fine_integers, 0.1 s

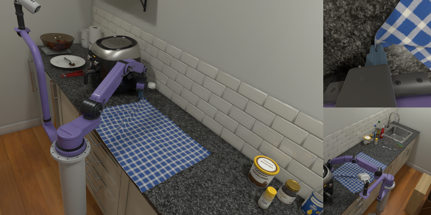R 604 322 21, 12 7 -99, -70 -70 -13, 2. Camera -245 -765 809, 60 60 -53, 77 -62 16
60356,32198,2052,-28021,11612,-1256,181

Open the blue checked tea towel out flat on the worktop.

60363,32198,2052,-28008,11624,-1254,2181
